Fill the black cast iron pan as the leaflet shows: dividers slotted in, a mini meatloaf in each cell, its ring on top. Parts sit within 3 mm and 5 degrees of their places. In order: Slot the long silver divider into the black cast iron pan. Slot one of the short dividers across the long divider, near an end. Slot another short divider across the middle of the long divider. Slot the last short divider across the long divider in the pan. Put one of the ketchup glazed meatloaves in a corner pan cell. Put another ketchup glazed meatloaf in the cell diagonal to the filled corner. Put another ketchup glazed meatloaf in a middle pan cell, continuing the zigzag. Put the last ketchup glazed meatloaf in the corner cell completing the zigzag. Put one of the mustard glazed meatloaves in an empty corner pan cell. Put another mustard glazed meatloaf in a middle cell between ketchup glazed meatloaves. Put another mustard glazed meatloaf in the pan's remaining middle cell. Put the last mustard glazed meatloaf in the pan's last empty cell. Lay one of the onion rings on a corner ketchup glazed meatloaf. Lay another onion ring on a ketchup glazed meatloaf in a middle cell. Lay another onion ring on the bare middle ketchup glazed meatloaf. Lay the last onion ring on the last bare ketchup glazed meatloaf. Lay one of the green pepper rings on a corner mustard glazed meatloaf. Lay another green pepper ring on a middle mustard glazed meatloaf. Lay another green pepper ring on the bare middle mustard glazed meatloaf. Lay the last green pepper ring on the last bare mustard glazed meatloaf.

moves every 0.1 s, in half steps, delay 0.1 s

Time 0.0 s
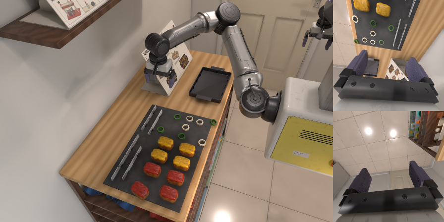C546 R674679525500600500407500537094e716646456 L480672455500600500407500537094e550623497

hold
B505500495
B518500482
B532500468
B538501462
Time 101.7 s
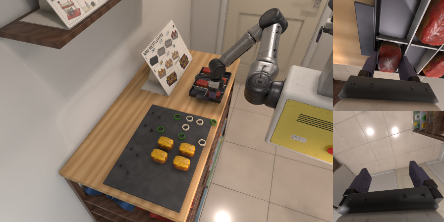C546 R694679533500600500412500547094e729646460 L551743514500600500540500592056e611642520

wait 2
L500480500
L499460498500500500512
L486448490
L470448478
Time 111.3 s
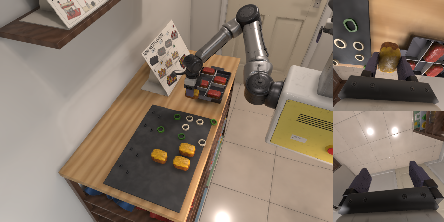C546 R694679533500600500412500547094e729646460 L520725501500600500541500591048e587639525

L574496586500498500500e592494477
L574498586500496500500e582496475
L574498586
L574496586
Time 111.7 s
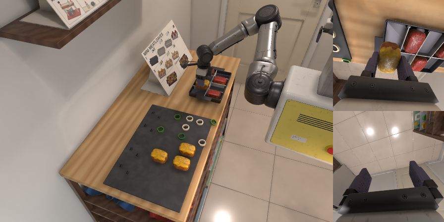C546 R694679533500600500412500547094e729646460 L536725520499600500540501592048e607638521

L574496586
L575498588
L573500588
L574502586
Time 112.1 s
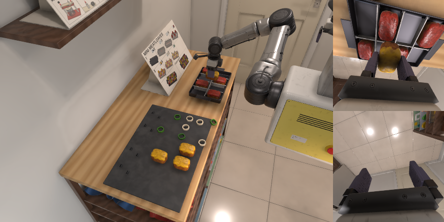C546 R694679533500600500412500547094e729646460 L552724538500600499540501592048e621641515

L571508581e527518490
L564514575e518516494
L544522554e510522500
L525530531
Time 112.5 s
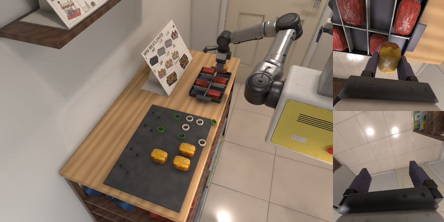C546 R695679533500600500412500547094e729646460 L567726555500600500540501592048e628646513

L509524513
L500514502
L498504500
hold
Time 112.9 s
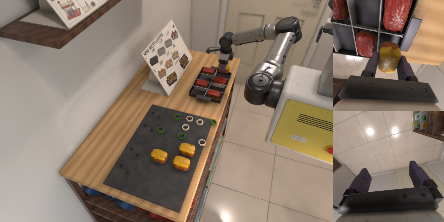C546 R694679533500600500412500547094e729646460 L570731559500600500540500592048e629650514

L500500500
hold
L500502502
L500518500
L500536500
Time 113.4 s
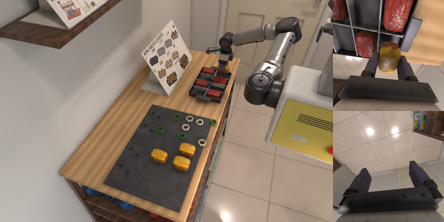C546 R694679533500600500412500547094e729646460 L570731559500600500540500592048e628650514

L500546500
L500544500
L498534500
L500524500502498500510
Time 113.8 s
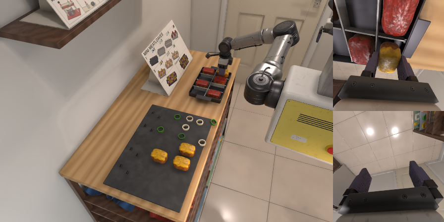C546 R694679533500600500412500547094e729646460 L570740559500600500540500592048e628655515

L500512500500498500508
L500504500500500500500
hold
hold
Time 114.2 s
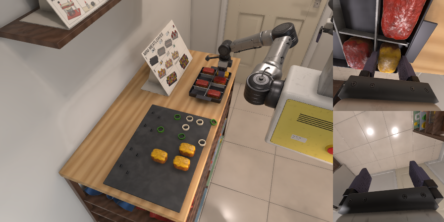C546 R694679533500600500412500547094e729646460 L570743559500600500539500592056e627658516

hold
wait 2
L500480500
L499460498500500500512
L486448488
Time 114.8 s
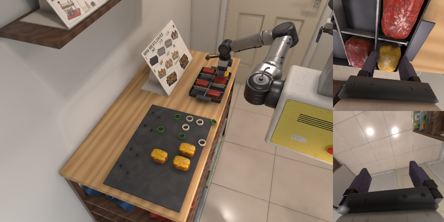C546 R694679533500600500412500547094e729646460 L570741559500600500539500592056e628657516

L471446476
L448456459
L432468440e469462509
L424482430
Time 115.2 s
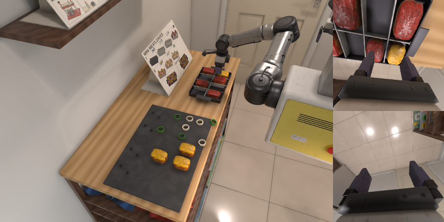C546 R695679533500600500412500547094e729646460 L562731553500600501539500592068e627649515

L421492425
L422498421
L425500418
L428500416
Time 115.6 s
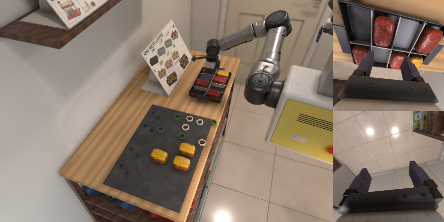C546 R694679533500600500412500547094e729646460 L546729537500600501539500592068e617644519

L432500415e436488519
L435500414
L435500412
L438500407
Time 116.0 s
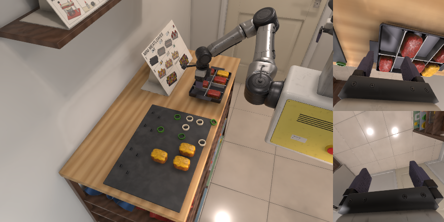C546 R694679533500600500412500547094e729646460 L531729518500600501539500592068e604642523

L443500406
L447500405500498500500
L449500403500496500500e409504509
L452500402e403504503
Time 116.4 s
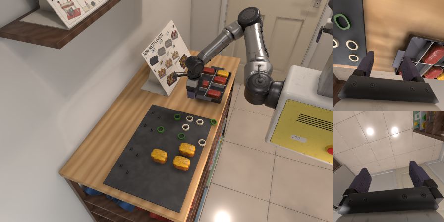C546 R694679533500600500412500547094e729646460 L519729498500600501538499592068e587642526

L456500401
L459500397
L462500396
L466500395
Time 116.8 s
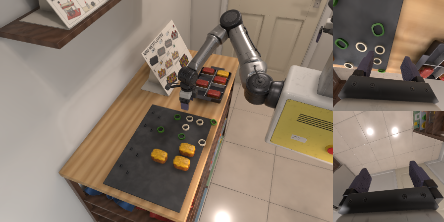C546 R694679533500600500412500547094e729646460 L510729477500600501538499593068e565644526

L470500394
L475500393
L479500392
L481500392
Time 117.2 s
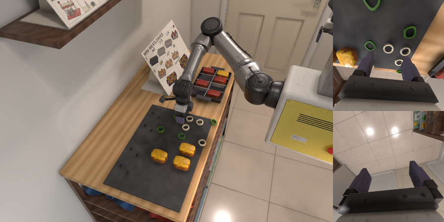C546 R694679533500600500412500547094e729646460 L503729454500600501538499593068e542650521

L485500391
L488500390
L492502391
L494504391
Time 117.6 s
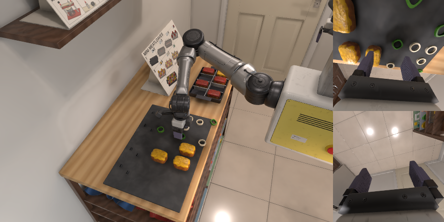C546 R694679533500600500412500547094e729646460 L500729431500600501538499593068e519657509

L497506392
L501512395
L502518406
L504524435
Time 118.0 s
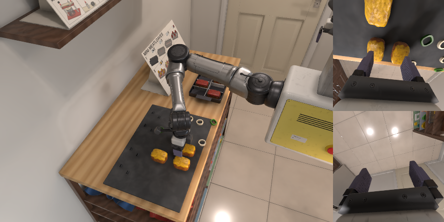C546 R694679533500600500412500547094e729646460 L500731408500600501538499593068e501665490

L502528466
L501524488
L500514498
L500506500
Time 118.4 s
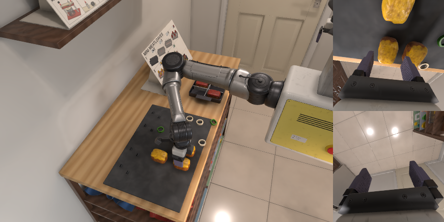C546 R695679533500600500412500547094e729646460 L500736401500600501538499593068e495669480

hold
hold
hold
L500514500500500500495
L499528498
